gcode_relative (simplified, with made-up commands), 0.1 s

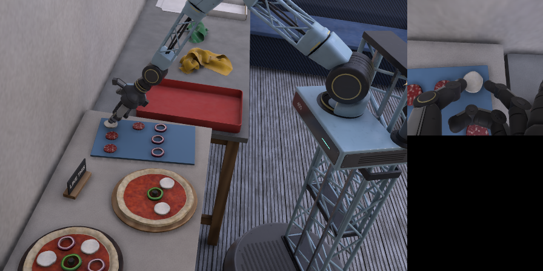R 777 -412 63, 53 -19 -83, -34 -94 0, 34, tips 0 -29 176, 30 128 154, 0 29 178, -30 -25 119. Camera 908 1061 1162, -26 -74 -62, -96 24 12

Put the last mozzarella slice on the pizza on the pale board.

G91 G1 X-3.2 Y2.2 Z-2.2 A0.0 B0.0 C0.0 S34.7
